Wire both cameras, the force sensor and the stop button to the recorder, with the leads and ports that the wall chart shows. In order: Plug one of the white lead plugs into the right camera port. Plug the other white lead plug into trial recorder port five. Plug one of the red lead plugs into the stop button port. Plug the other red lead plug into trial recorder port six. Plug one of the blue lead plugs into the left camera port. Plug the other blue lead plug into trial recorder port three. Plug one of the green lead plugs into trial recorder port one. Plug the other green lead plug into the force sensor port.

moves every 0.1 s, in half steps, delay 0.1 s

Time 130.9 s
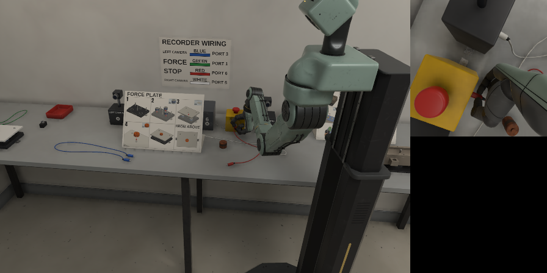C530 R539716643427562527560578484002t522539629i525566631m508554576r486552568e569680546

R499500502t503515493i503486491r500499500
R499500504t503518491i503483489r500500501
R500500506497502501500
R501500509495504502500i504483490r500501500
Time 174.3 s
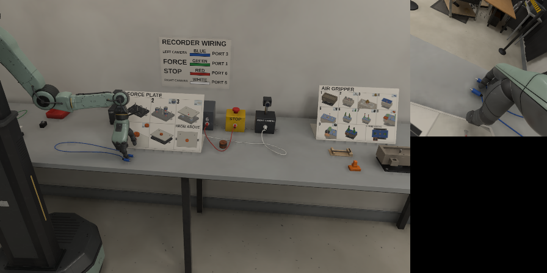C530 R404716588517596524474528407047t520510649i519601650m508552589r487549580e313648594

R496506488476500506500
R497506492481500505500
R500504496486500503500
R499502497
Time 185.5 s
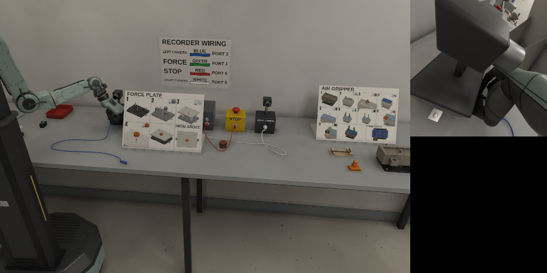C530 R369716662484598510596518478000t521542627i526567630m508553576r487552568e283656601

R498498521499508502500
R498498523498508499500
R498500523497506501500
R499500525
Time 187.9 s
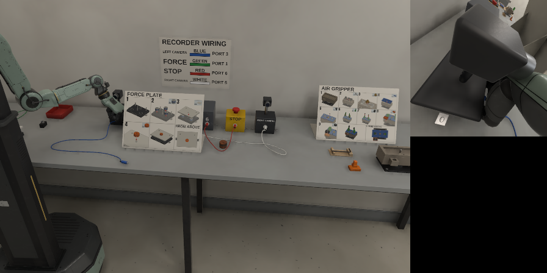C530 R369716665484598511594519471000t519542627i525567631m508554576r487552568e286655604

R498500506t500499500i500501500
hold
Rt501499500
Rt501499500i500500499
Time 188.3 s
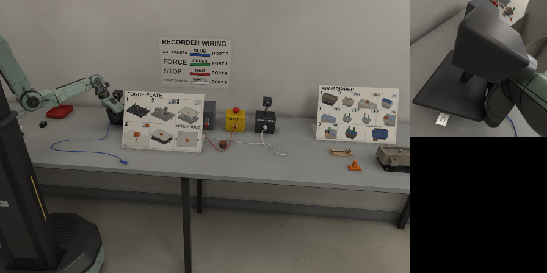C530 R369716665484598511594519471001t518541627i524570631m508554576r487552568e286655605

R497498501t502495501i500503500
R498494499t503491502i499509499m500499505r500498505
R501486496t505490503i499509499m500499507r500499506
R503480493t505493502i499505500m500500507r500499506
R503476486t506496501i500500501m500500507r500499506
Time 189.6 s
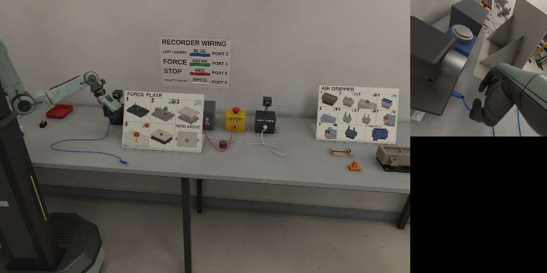C530 R369705649484598511594519471010t523535628i524578631m508552589r487549579e280656597

hold
hold
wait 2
Rt500499501i500501502m500500501
Rt500492510i499511512m499501514
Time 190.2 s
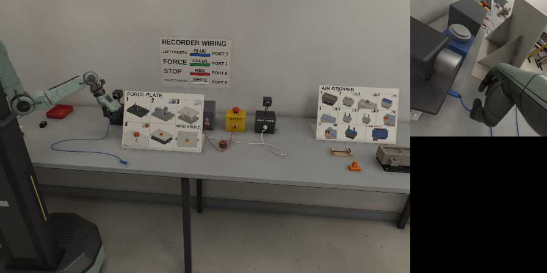C530 R369705649484598511594519471011t522535629i524578632m508552589r487549579e280656597

Rt500476519i501529519m498511537
Rt498461517i504540514m499545554
Rt499465508i507532504m501569542
Rt498478500i506516499m502559520
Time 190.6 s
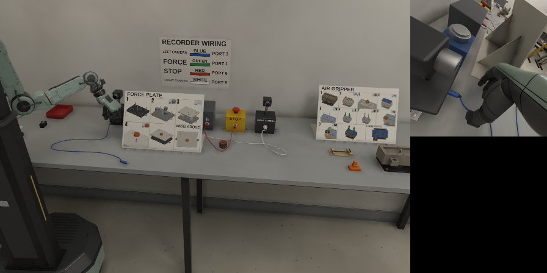C530 R369705649484598511594519471075t521503650i525615651m506579641r487549579e280656597

Rt499490498i504506499m502527502
Rm501510500
Rt499498499
Rm500503500
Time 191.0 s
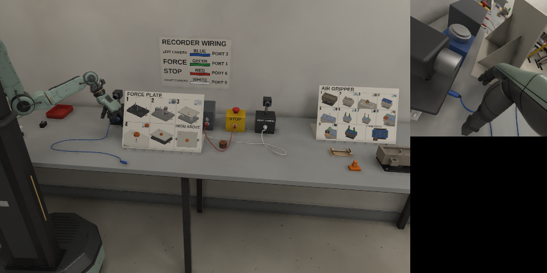C530 R369705649484598511594519471115t520488648i531625649m508625650r487549579e280656597

hold
hold
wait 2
R499496502499496497500t500508501i500495501m500497500
R499492504497490497500t500511501i500492501m500493500
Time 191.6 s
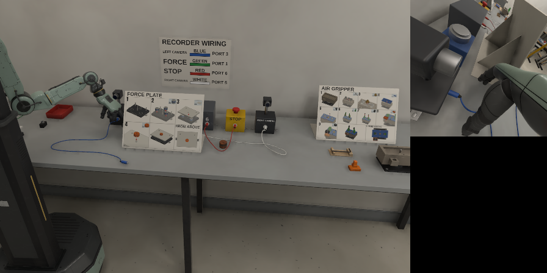C530 R369705649484598510594518471115t519488647i531625649m508626650r487549579e280656597

R500484506496484494500t500513501i500490500m500490500
R501476509494478489500t500511500i500490499m500490500
R502472512492474486500t500511500i500490500m500490500
R502468512492470488500t500511500i500490500m500490500
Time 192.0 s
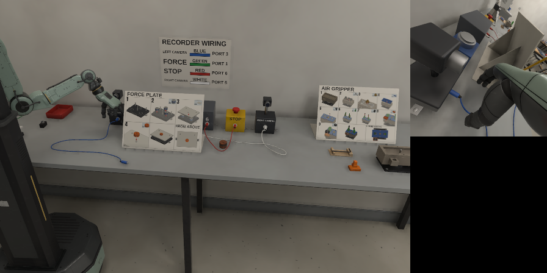C530 R369701650489599504598511484089t519504648i531611650m508614650r487549579e278657596

R504466512490468487500t500511500i500490500m500489500
R508466514489466489500t500511500i500490500m500489500
R513468516488466491500t500511500i500490500m500489500
R519466516488468491500t500509500i500489500m500489500
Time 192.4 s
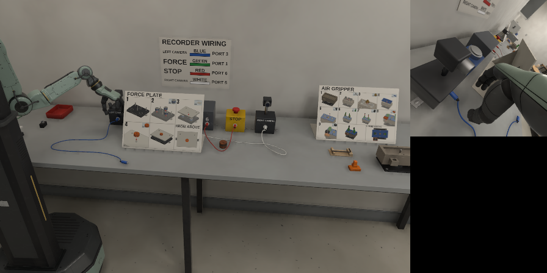C530 R371694652498600495600502508062t519517648i531598650m508600650r487549579e277657596

R524466516488468493500t500508500i500489500m500489500
R528466515487466495500t500501500i500495500m500495500
R533466515486466497500t500501500i500496500m500495500
R536464516486468497500i500499500m500499500
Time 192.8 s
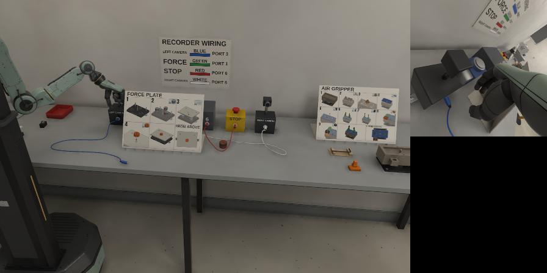C530 R377686656506599485594500533044t519525649i531587650m508589650r487549579e281656599

R540462518486468497500t501510498i500495499m500495499r500500498
R545462518486466497500t500501500i500499500m500498500r500500501
R547460516485466494500t500504500i500498500m500498500r500500501
R552456516485468494500t500497501i500502501m500501501
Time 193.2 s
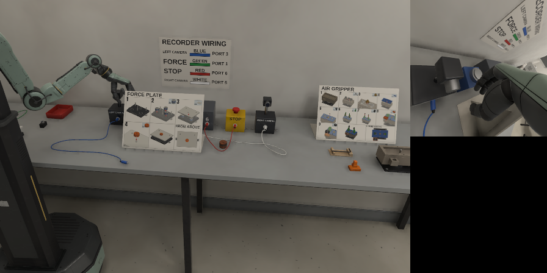C530 R387678659513596476583503556036t520529648i531584650m508585649r487549579e291654605

R554456515485468494500
R558456512485468494500
R557456507483470493500
R559456502484470492500
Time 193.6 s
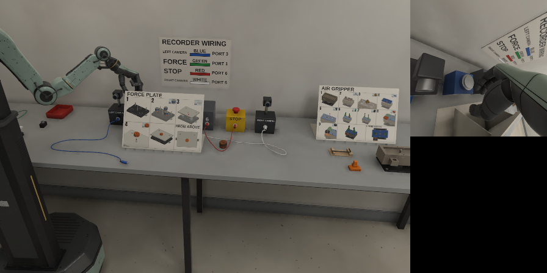C530 R399668661524592469567507574039t520527649i531586650m508586650r487549580e302650611

R562458496485470490500
R562460490483470489500
R563464482483470489500
R563468475485468490500
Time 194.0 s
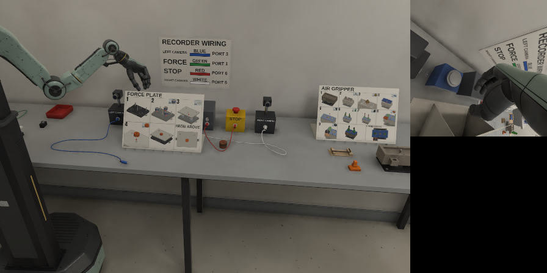C530 R415658659540584464546515587039t520527649i531586650m508586650r487549580e316643615

R563472465485468488500
R564476458484470487500
R563480454484470487500
R562484451484470485500
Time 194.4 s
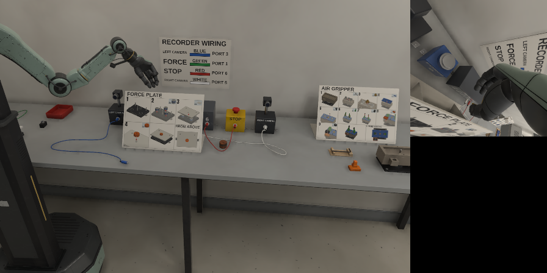C530 R429653652554577465528522593039t520527649i531586650m508586650r487549580e322640613

R558494450486474486500
R551500453487476489500
R535510460490482492500
R523520468494490493500
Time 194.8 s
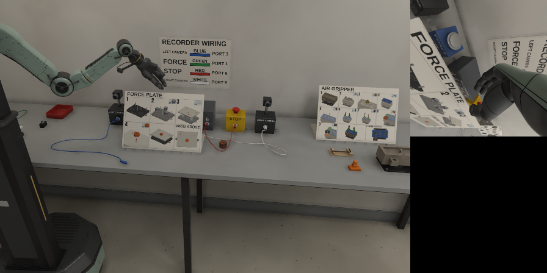C530 R441651641567568470512530595039t520527649i531586650m508586650r487549580e328637608

R510528476497494497500
R500534483
R498536484
R498536484
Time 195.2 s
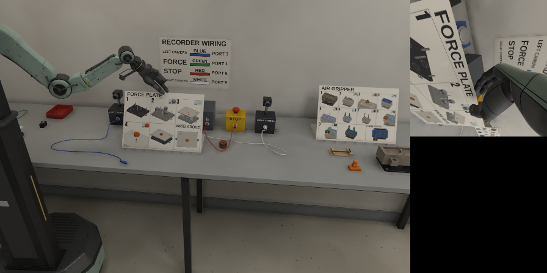C530 R443658637569566471509532594039t520527649i531586650m508586650r487549580e328638605

R499532487
R498528488
R498520493
R500512496
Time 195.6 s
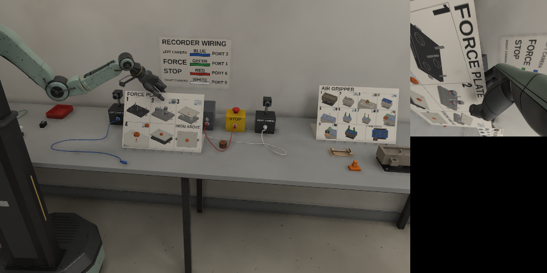C530 R443665634569566471509532594039t520527649i531586650m508586650r487549580e325640603

R499504497
hold
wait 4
R501498498
hold
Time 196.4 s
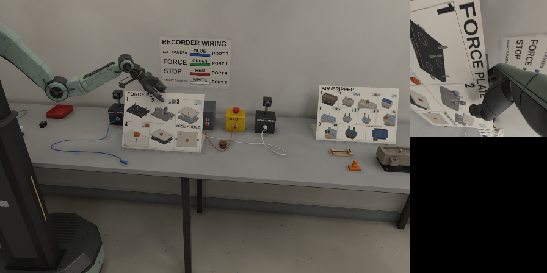C530 R443666633569566471509532594039t520527649i531586650m508586650r487549580e325640603

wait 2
Rt500503500i500495500m500496500
Rt500505500i500494500m500494500
Ri500493500
Rt500504500i500493500m500494500
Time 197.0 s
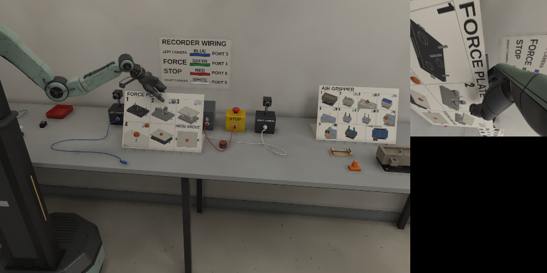C530 R443666633569566471509532594033t520530649i531582650m508582650r487549580e325640603

Rt499504500i500493500m500494500
Ri500493499m500494499
Rt500504500i500493499m500494499
Rt500504500i500494500m500495500
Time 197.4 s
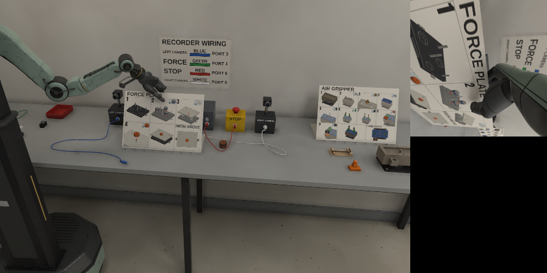C530 R443666633569566471509532594019t519535649i531572650m508574650r487549580e325640603

Rt500504500i500496500m500496500
Rt500504500i500495500m500496500
Rt500505500i500495500m500495500
Rt500505500i500495500m500495500
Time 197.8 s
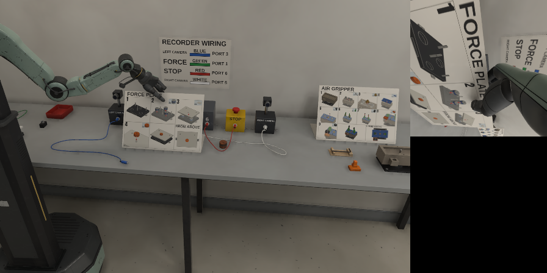C530 R443666633569566471509532594009t520539649i531567650m508569650r487549580e325640603

Rt500505500m500495500
Rt500501500i500499500m500500499
Rt501509497i499496498m500497498r500500499
Rt502520493i498491496m499492496r500500496
Rt503529488i496487494m499487494
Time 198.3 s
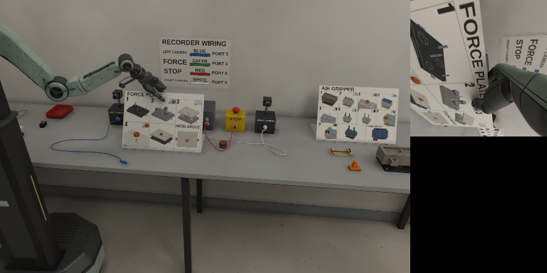C530 R443666633569566471509532594001t520543649i531561650m508565649r487549580e325640603

Rr500500496
Rt504528488i497486494m498487493r500500497
Rr500500497
Ri497486494r500501497
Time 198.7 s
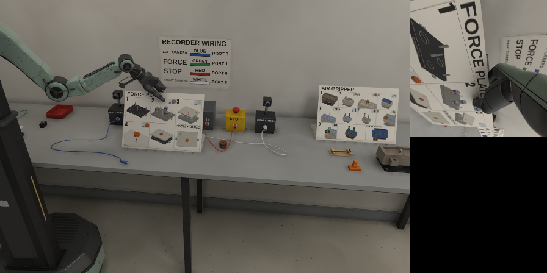C530 R443666633569566471509532594000t519546648i531560649m508564649r487549574e325640603

Rr500501497
hold
Rr500501497
hold
hold
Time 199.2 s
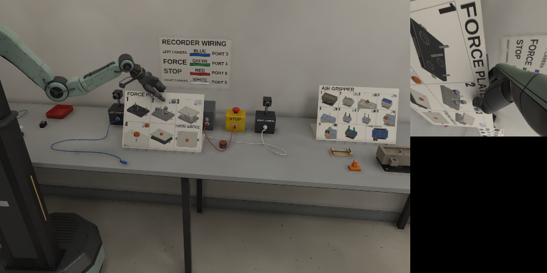C530 R443666633569566471509532594000t519546648i530560649m507564649r487550569e325640603

Rr500501498
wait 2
R498496495
R498494488503500499500
R497490480505502498500
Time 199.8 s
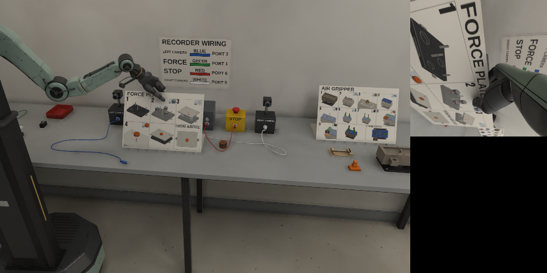C530 R443665632569566471509532594000t519546648i530560649m507564649r487551567e325640602

R496486471507502498500
R496484466509500499500
R496484462509500499500
R495484464507500498500
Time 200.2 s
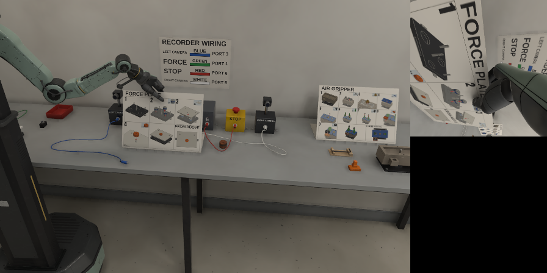C530 R442662626570567475510526596000t519546648i530561650m507563649r487551567e324642599

R496482466506500500500
R496482471506502500500
R498480478
R497484480503500499500
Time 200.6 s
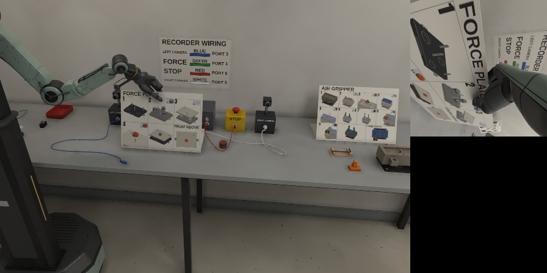C530 R442659619570568478510521597000t519546648i530561650m507563649r487551567e323642595

R497488480
R496494477
R497496475498500499500t503527488i496485493m500488494
R497498475
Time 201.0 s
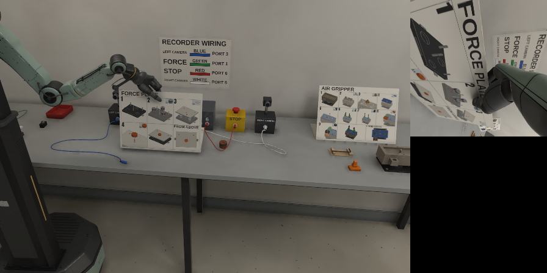C530 R441657614570568479510520597000t519546648i530561650m507563649r487551567e323642593

R497498475
R495500474
R496500477
R496502483
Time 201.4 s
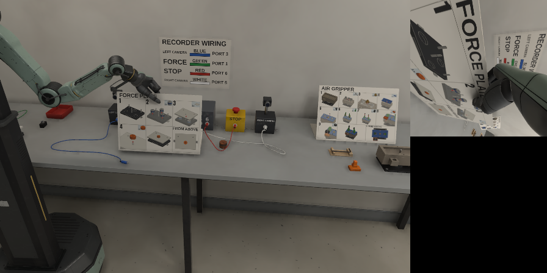C530 R441657609570568479510520597000t519545648i530560650m507563649r487551567e322643591

R498504488
R499506497
R501508509497500501500
R501512520496500500500
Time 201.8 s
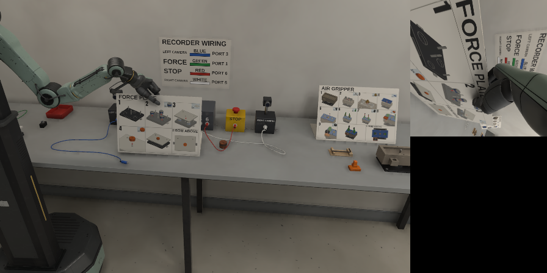C530 R440659607570568478510521597000t519545648i530560649m507563649r487551567e322643590

R501512526494502500500
R501512530492502499500
R502514533493500502500
R503514531493500502500
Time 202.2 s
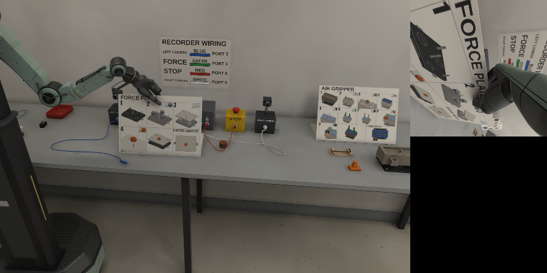C530 R441662613570567474511526596000t519545648i530560649m507563649r487551567e322643593

R502516529493500502500
R502514527494500500500
R502514522496500500500
R502510518497500501500
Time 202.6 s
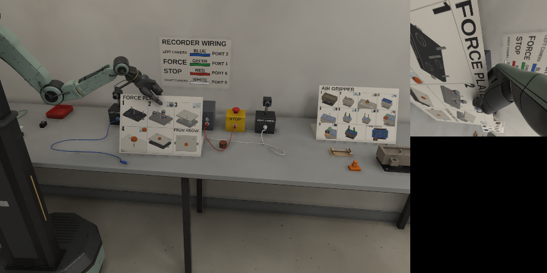C530 R442664619569566471510531595000t518545648i530560649m507563649r487551567e322643596

R501506509
R501502503500500500500
hold
hold
R499500502500500500500
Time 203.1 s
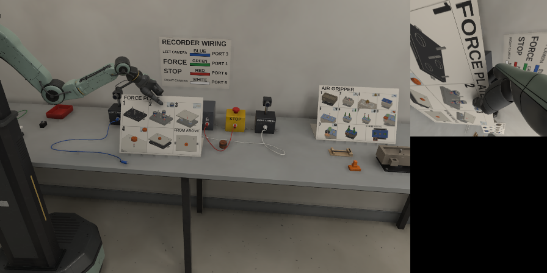C530 R442666621569566470510532594000t518545648i530560649m507563649r487551567e322642598

hold
R500498504
R500498506
R500498504
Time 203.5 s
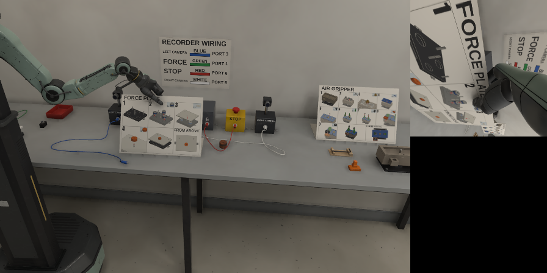C530 R442666622569566470510532594000t518545648i530560649m507563649r487551567e322642598

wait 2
R500500500t503521492i497489495m500491495
Rt501507498i499496499m500497499
Rt500499500i500501500m499500500
Rm499500500
Rm500501500
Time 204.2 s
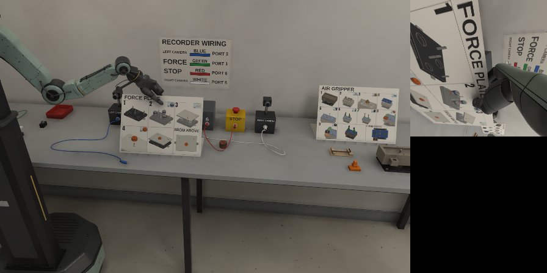C530 R442666623569566470510532594000t518543648i530561650m507565650r487551567e323642598

Rt500500499i500501500
Rt500498500i500503500m500503500
Rt501493500i501509500m500508500r500499504
Rt501490501i500515501m501512500r500499506
Rt501489500i500514500m501512500r500499507
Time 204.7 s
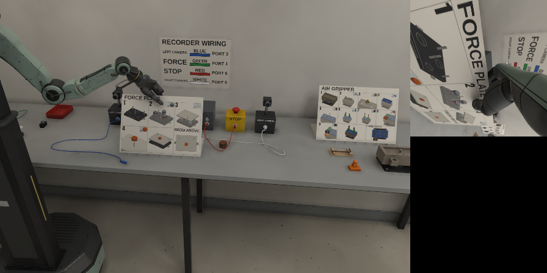C530 R442666622569566470510532594007t518541648i530565649m507569650r487551568e323642598

Rt500489500i500513500m501511500r500499507
Rt500492500i500510500m500508500r500499506
Rm500505500r500499504
Rt500499500r500499502
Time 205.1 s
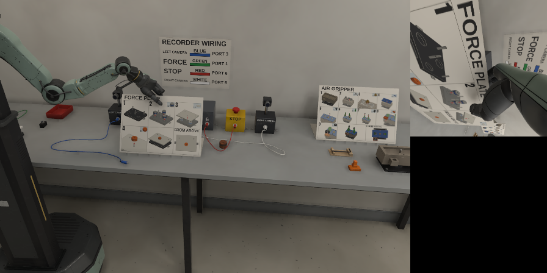C530 R442666622569566470510532594036t519527648i531583650m508583650r487549577e323642598

hold
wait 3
R500498500
R499494502
R500488504
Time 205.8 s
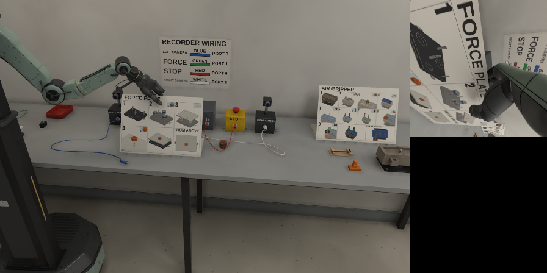C530 R442665623569566470510532594040t519526648i531586650m508585650r487548579e323642598

R501478509
R501468513
R502460518
R502456518502498501500
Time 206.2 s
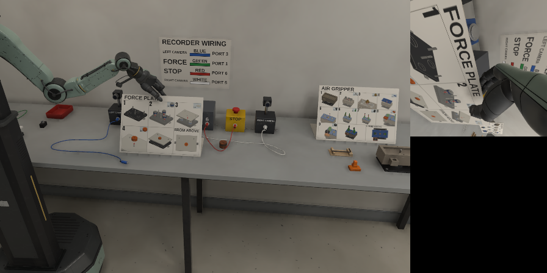C530 R442659625569566470510532594040t519526648i531586650m508585650r487548579e325641600

R502458518
R500464515
R500474511
R502484505
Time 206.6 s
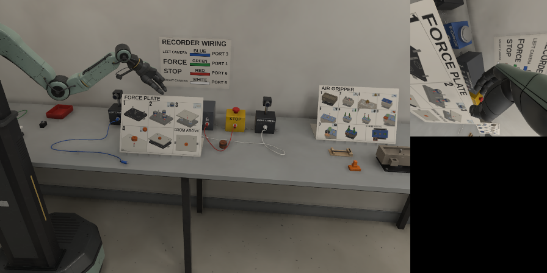C530 R442652628569566471509531595040t519526648i531586650m508585650r487548579e328639601

R501494503
hold
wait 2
Rt500496501i499506501m500496498
Rt500484503i496519503m499480484
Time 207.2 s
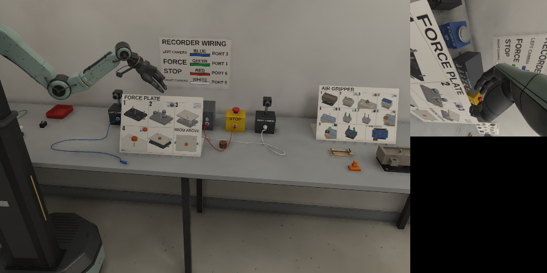C530 R443650629569566471509531595041t519525649i530587650m508585649r487548579e329638602

Rt501475502i493529501m499469463
Rt501468498i493526498m500474453
Rt501476496i493520495m501489464
Rt500486497m501498479
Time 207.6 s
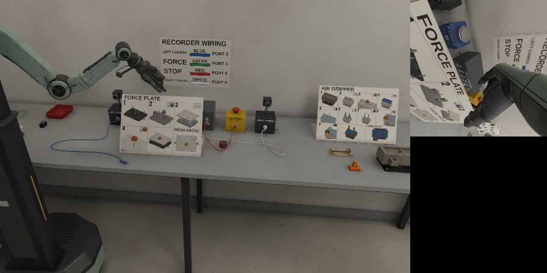C530 R443650629569566471509531595070t520496650i523617651m507553605r487548579e329638602

Rm500500491
Rm500500495
hold
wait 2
R497496497502504501500t500503501i500490502
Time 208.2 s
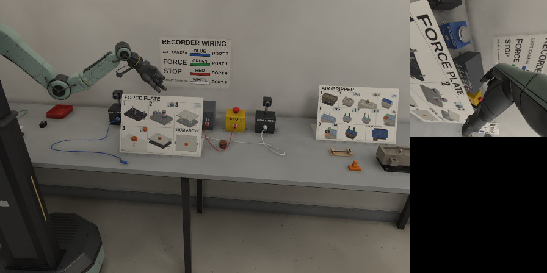C530 R443650629569566471509531595083t519487647i520625648m508552590r487548579e329638602

R496496494506510500500t500506501i500487502
R491494490511518500500t500509501i500486501
R488492487517524500500t500510500i500489500
R486492482522530500500t500510500i500490500
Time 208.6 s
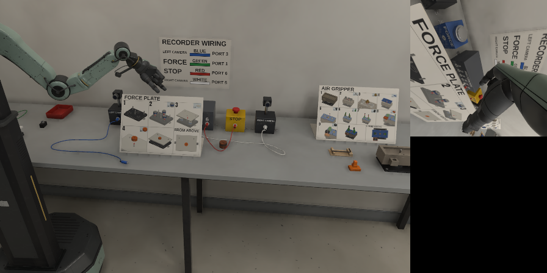C530 R442650628567568469517527595069t520493649i520612650m508552590r487548579e327639601

R483492478522536500500t500510500i500490495
R482494476522538500500t500510500i500489489
R481498477524538499500t500510497i501490484
R482502476524538499500t500510491i502491486
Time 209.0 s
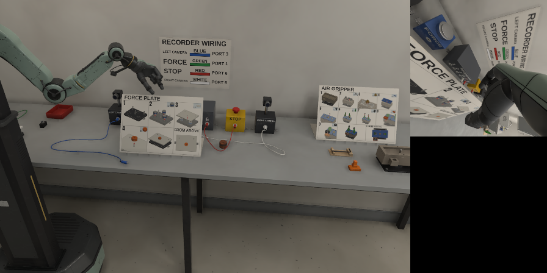C530 R438648623558573465541511591049t520506649i520597644m508552590r487548579e322642600

R482504474522538500500t501511484i502492492
R482506474520538499500t502509483i502491497
R480512475521538502500t502509489i501494500
R480514475521540502500t501509496i501495500
